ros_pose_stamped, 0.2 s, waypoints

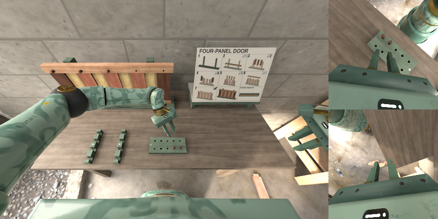R 286 -438 248, 0 0 -100, 98 -19 0, 24. L 403 -37 88, -45 -38 -81, -53 84 -10, 22. Base. Head 0 51. Camera 142 0 606, 62 0 -78, 0 -100 0
right_pose: {position: {x: 0.2858, y: -0.4379, z: 0.2477}, orientation: {x: -0.771, y: -0.637, z: -0.002, w: 0.001}}
right_gripper: {position: 0.0240}
left_pose: {position: {x: 0.4035, y: -0.0365, z: 0.0876}, orientation: {x: 0.249, y: -0.918, z: 0.129, w: 0.281}}
left_gripper: {position: 0.0221}
base: {forward: 0.0000, left: 0.0000, turn_left: 0.000}
head: {pan: -0.001, tilt: 0.898}

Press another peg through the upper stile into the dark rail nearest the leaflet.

right_pose: {position: {x: 0.2859, y: -0.4379, z: 0.2477}, orientation: {x: -0.771, y: -0.637, z: -0.002, w: 0.001}}
left_pose: {position: {x: 0.3794, y: -0.0422, z: 0.0936}, orientation: {x: 0.274, y: -0.883, z: 0.143, w: 0.354}}
base: {forward: 0.0002, left: 0.0000, turn_left: 0.000}
head: {pan: -0.004, tilt: 0.896}
